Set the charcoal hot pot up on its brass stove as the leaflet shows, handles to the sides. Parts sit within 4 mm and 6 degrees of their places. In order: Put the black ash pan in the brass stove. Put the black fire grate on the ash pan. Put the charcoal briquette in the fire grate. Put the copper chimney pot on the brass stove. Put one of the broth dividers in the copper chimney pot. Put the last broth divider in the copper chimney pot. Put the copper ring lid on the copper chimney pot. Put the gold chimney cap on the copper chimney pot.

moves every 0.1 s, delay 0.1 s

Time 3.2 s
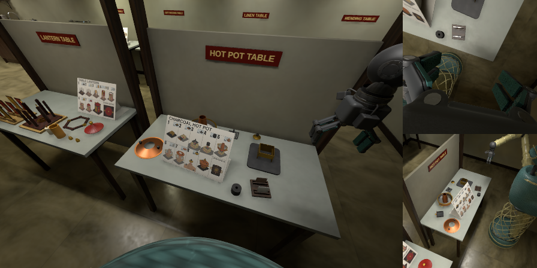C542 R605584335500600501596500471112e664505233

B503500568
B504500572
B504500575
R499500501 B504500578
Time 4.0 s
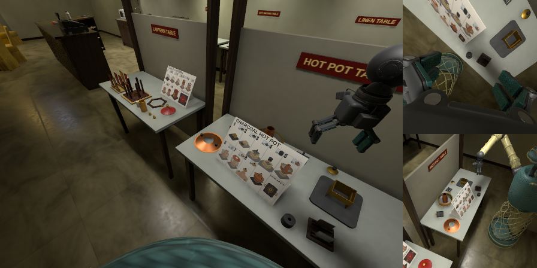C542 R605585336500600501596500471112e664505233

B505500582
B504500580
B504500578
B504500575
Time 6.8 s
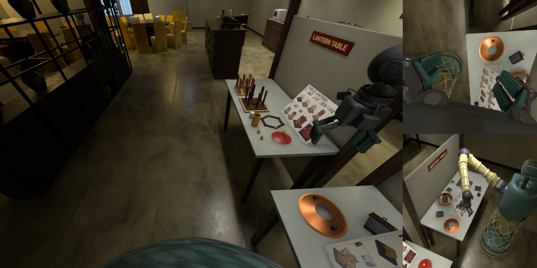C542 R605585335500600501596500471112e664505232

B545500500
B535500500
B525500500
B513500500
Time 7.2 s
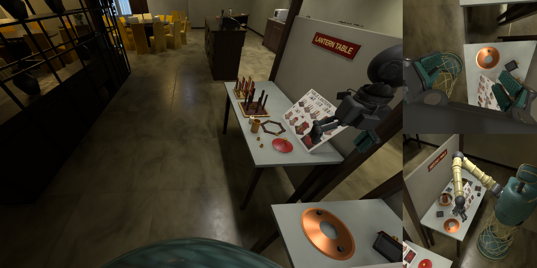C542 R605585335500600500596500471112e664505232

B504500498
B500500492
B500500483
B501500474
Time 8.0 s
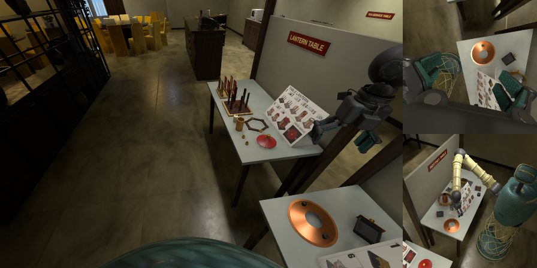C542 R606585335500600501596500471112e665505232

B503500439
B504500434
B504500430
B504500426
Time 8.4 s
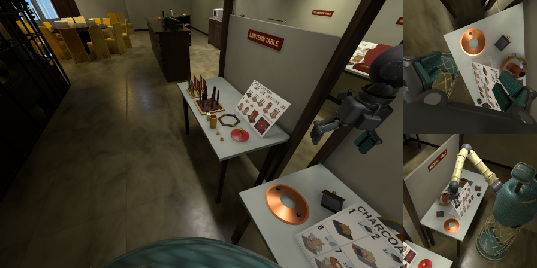C542 R606585335500600501596500471112e665505232

B504500422
R500499499 B505500420
B505500418
B505500419
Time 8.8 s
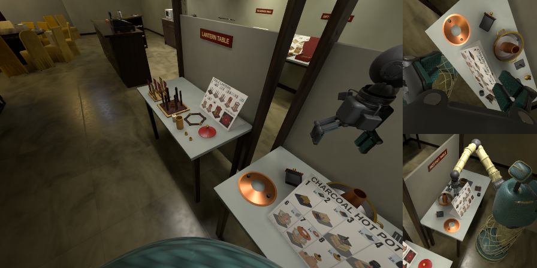C542 R606584335500600501596500471112e665506232

B505500419
B504500421
B504500424
B504500427
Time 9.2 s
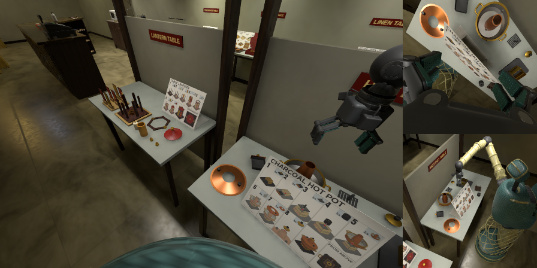C542 R606584335500600501596500471112e665506232

B504500431
B504500436
R498500501 B504500442
B503500447
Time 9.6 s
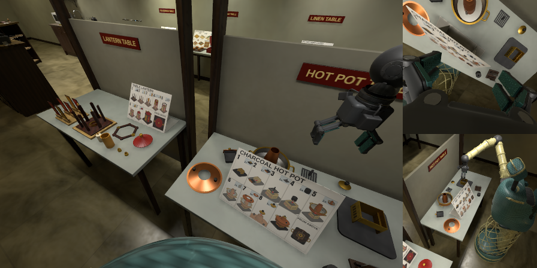C542 R606585335500600501596500471112e665506232

B503500454
B503500462
B502500470
R498500501 B501500478
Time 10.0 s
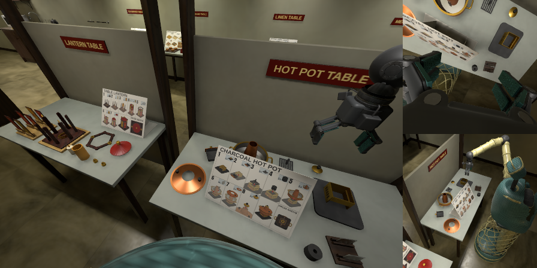C542 R606585335500600501596500471112e665505232

B501500487
R498499501 B500500495
hold
hold
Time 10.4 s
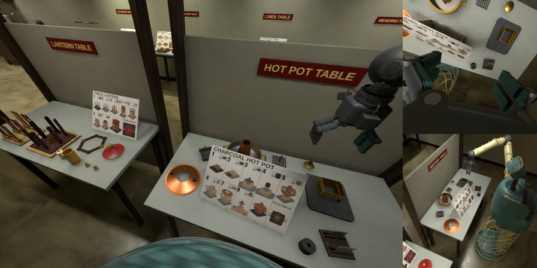C542 R605584335500600501596500471112e665505232

hold
hold
R491508508500499500460
R482516518500497500460
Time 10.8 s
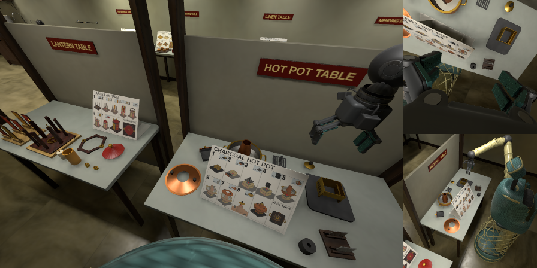C542 R604586337500600501596500472107e663504235

R475523527500496500460e486493541
R470528532500496500475e484495548
R468530533500496500500e482497552
R468530533501495500500
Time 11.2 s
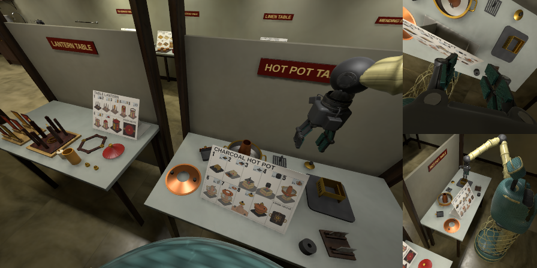C542 R592597349501600500597499478062e656501255

R469530533501495501500
R468530533501496501500e478506550
R468530533501496500500e477509550
R468530533501495500500e476511549
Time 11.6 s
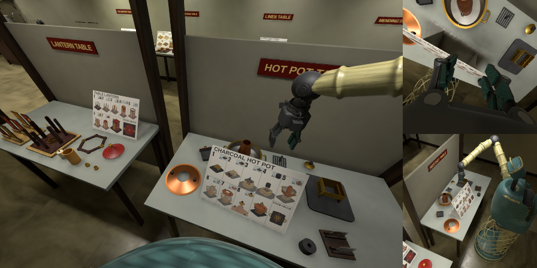C542 R578611364501600500599499485062e646503278

R468530533501495501500e475513547
R469530533501495501500e473515545
R469530534501495500500e473518544
R469530534501496500500e473521542
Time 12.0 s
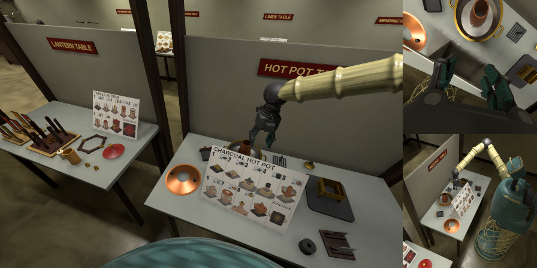C542 R564624378500600500600500492062e634510299

R468530534501496500500e472522540
R468530534501495500500
R468530533501495501500
R469530533501496501500e471527534
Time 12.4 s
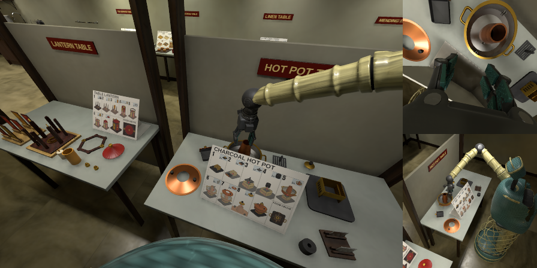C542 R550638393500600499600500499062e620520316

R469530534501496500500e470530533
R469530534501495500500e468531531
R468530534501495500500e467532529
R468530534501496500500e467534527
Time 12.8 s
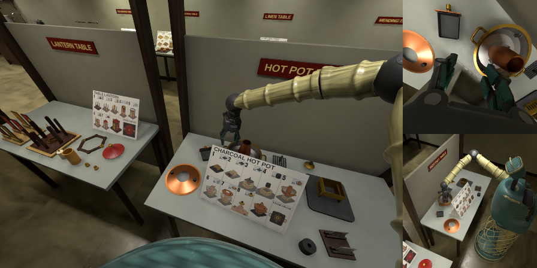C542 R537651408500600499600500507062e606534330

R469530534501496500500
R470530534501495500500
R469530534502495500500
R469530533502495500500e463539518
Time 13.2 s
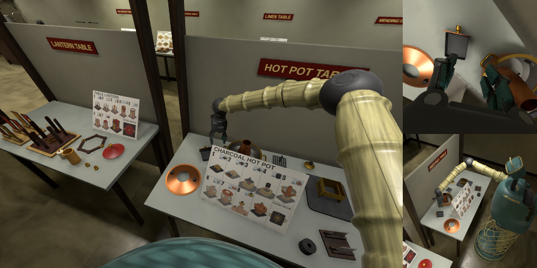C542 R523665422500600499599500514062e590550341

R469530533501495500500e463544515
R471529532501496500500
R476524527501497500500
R483516520501498500500
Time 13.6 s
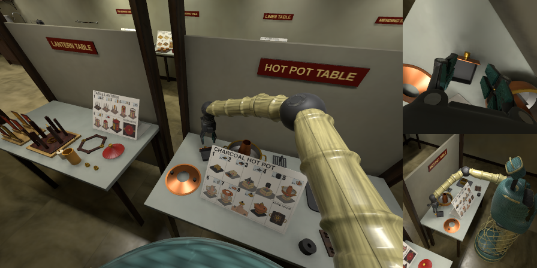C542 R510677435500600498598500520062e572568347

R492507511502499500500
R498502503
hold
hold
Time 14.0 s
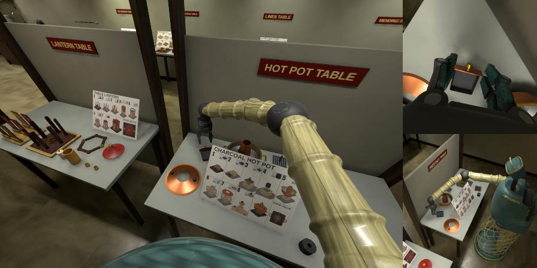C542 R508679438500600500598500521062e568572348

hold
hold
hold
R502499500
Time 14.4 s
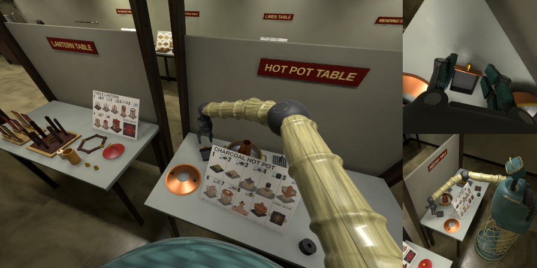C542 R508679438500600500598500521062e569571347

hold
R500507501500500500478
R500519502
R501528502
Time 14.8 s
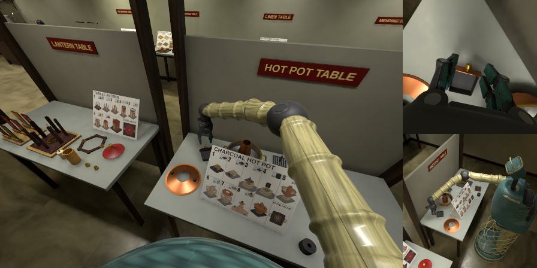C542 R508683439500600500598500521039e568574348

R500530501e496524499
R500525498
R500520495
R500512495
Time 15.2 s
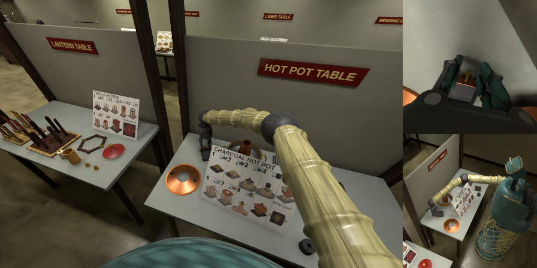C542 R508694438500600500598500521040e566583348

hold
R500500500
hold
R500500500500499500460
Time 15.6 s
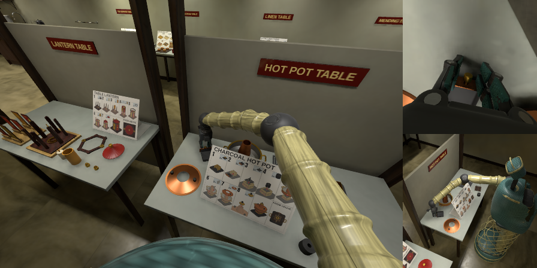C542 R508696438500600500598500521040e566583348

hold
hold
hold
hold
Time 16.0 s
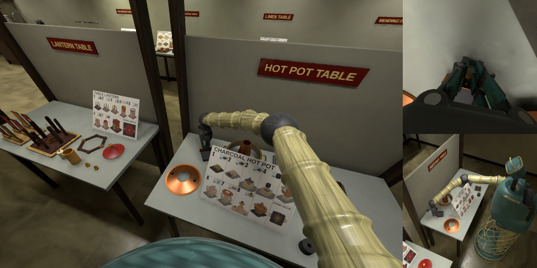C542 R508696438500600500598500522016e566583348

hold
hold
hold
hold
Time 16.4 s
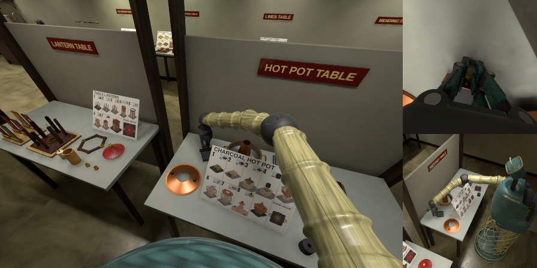C542 R508696438500600500598500522016e566583348

hold
hold
hold
hold
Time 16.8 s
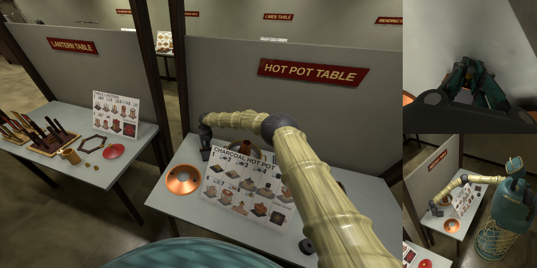C542 R508696438500600500598500522016e566583348

R500499499
hold
hold
R501485500
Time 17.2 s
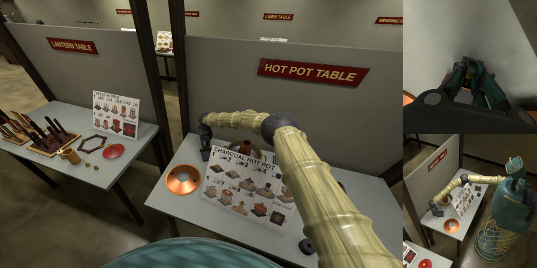C542 R509696438500600500598500522016e566583347

R502470500
R505456498e515470499
R510450496e522465496
R519449496e527461493
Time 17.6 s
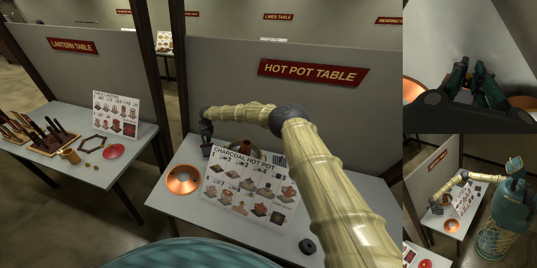C542 R511679437500600501598499522016e573570347

R525451493e528462493
R532456491e533465490
R537461489e538468486
R542467487
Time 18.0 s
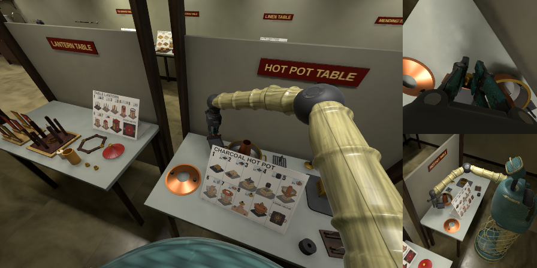C542 R524660433500600501598500522016e588554342

R546472486
R548478485e541479481
R549481483e542484480
R550485482e541485478
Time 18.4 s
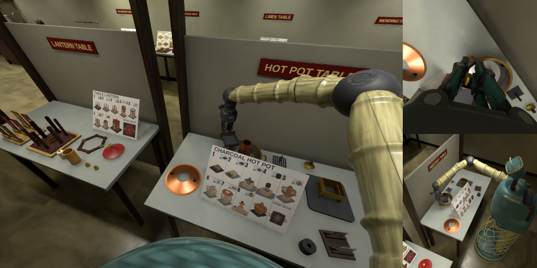C542 R545649426500600501598500522016e605543334

R551488481e539485477
R551490479e539487475
R549492477499499500500e538490474
R548495476499493500500e538493473
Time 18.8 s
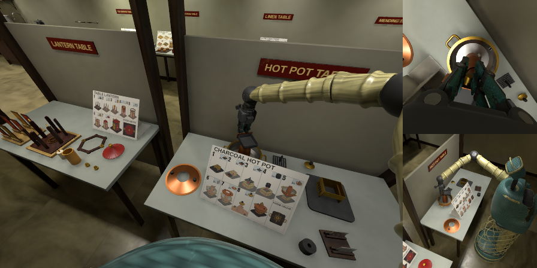C542 R567645417500600501597500522016e623537323

R548497475499486500500e539497472
R547498473499479500500e539500470
R546499471500473500500e539502468
R544500469500471500500e539505466
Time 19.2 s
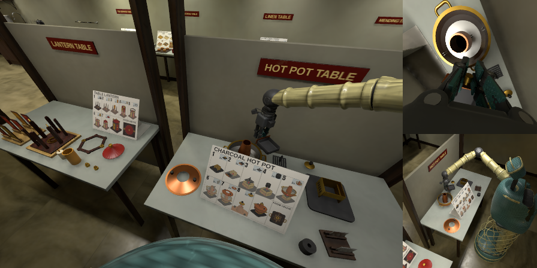C542 R588644405499600501586500551016e641537309

R543501468499471499500e536505465
R541503466499472499500e534505464
R539503464499472500500e534506461
R538503462499471500500e532506459
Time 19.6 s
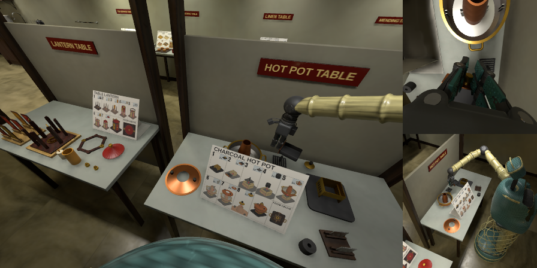C542 R606646390500600501556500583016e657539292

R537504460499471500500e530507458
R535505459499471500500e529508456
R533505458500471500500e526508456
R531505457500472499500e524509454
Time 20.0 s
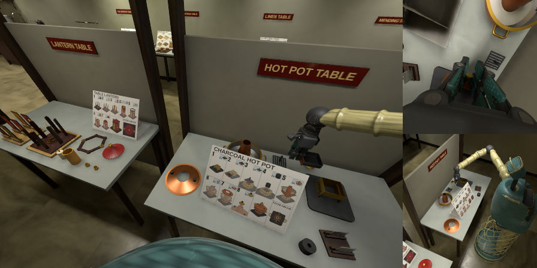C542 R622648372499600501514499599016e670543272

R530506456499472499500e523511452
R528507455499471500500e521513451
R527507455499471500500e519512449
R526509454500471499500e516515449
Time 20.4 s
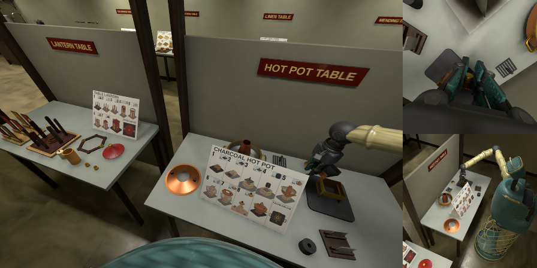C542 R635651353499600500470499596016e679549250

R525510453500471499500e514518447
R523511453499471500500e512519446
R523513453499471500500e509523447
R522516455500471500500
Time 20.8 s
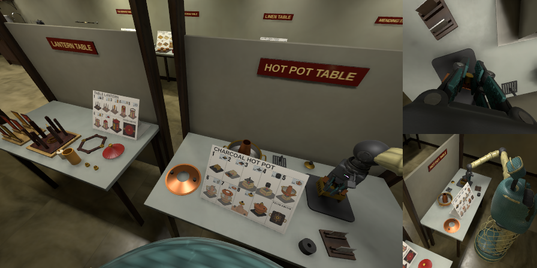C542 R647657332499600500432499573016e685558225

R521520456500472499500
R517526461500473499500
R514532469500474500500
R508533482499482500500
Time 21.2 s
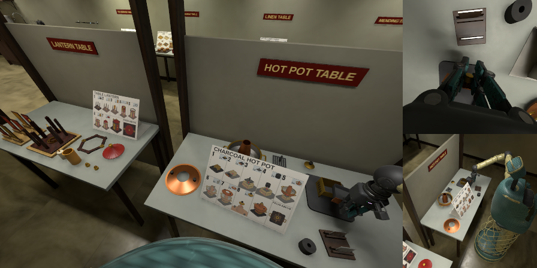C542 R655669315499600500408499539016e686569206

R503531494500492499500
R500530500500497499500
R499529500e501502514
R498526499e501503511
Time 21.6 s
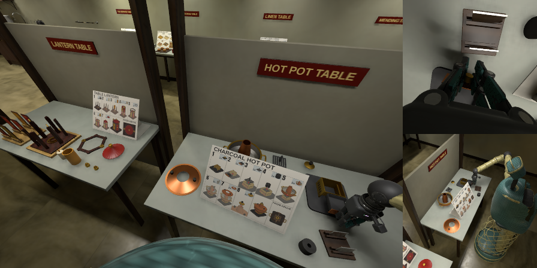C542 R656683313500600499405500532016e686569211

R499523499
R499513501
hold
hold
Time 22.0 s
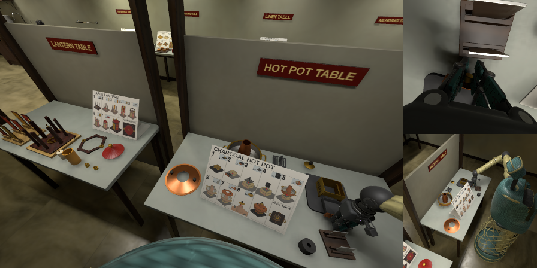C542 R656690313500600499405500532016e686569215

hold
hold
hold
hold
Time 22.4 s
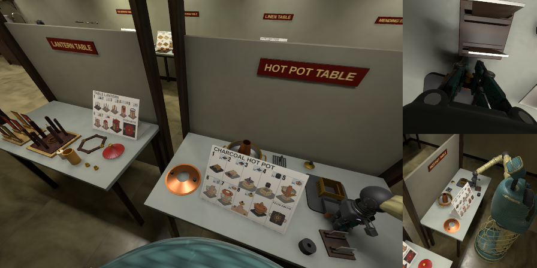C542 R656689313500600500405500532016e686569215

hold
hold
hold
R499499499
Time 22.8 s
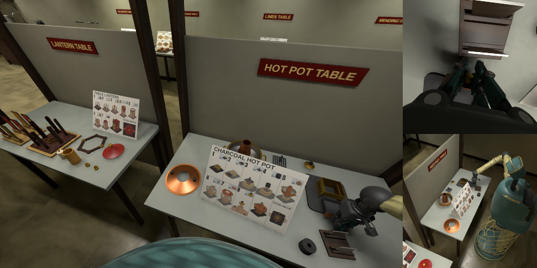C542 R656689313500600500405500532016e686569215

hold
R499499500
R499499501
hold
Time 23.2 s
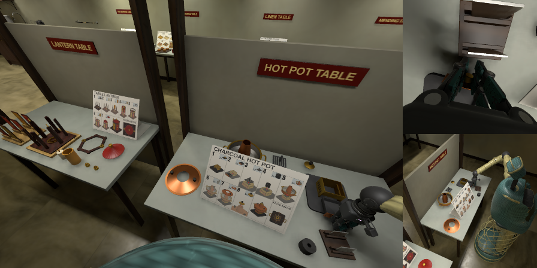C542 R655689313500600500405500532016e686569215

hold
hold
hold
hold
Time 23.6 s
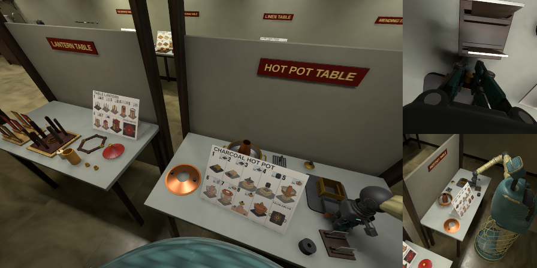C542 R655689313500600500405500532016e686569215

R500500500
R501502501
R501503502
R501504502
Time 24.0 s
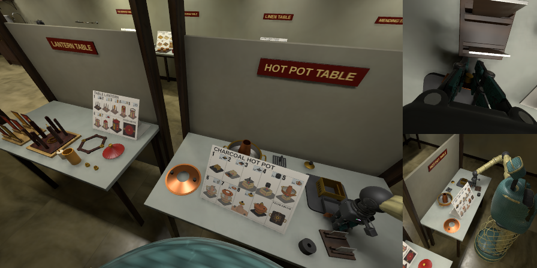C542 R656691314500600500405500532016e686569216

R501504502501501500500
R501503502
R502503503
R502502504
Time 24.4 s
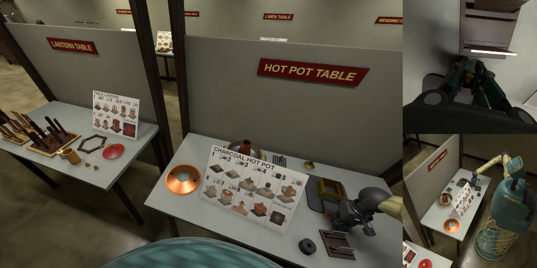C542 R657693315499600500405499533016e686569218

R501500505
R501499505
R501499505
R501499504
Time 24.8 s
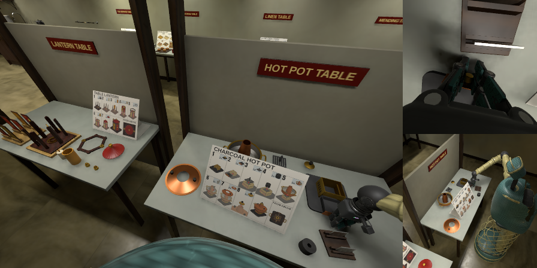C542 R658693317499600500405499533016e686568221

hold
R500499501
hold
hold
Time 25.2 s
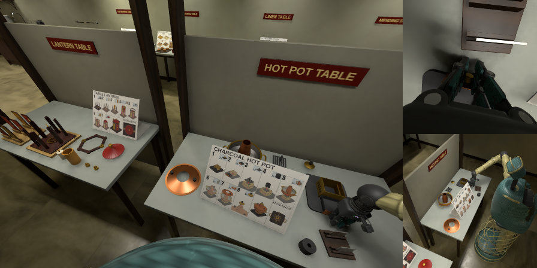C542 R658693317499600500405499533016e686568221

R503499511
R507499522
R509499528e498495527
R510499528500500499500e497498527
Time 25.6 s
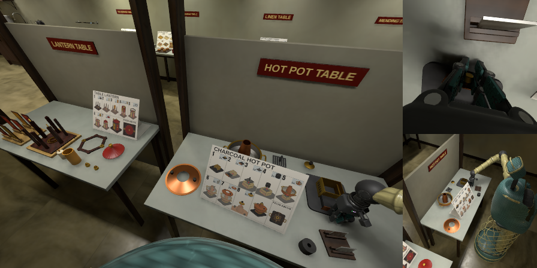C542 R661693325499600500405499533016e686567229

R509499523e497498523
R508499519e498500516
R506498516
R503499513
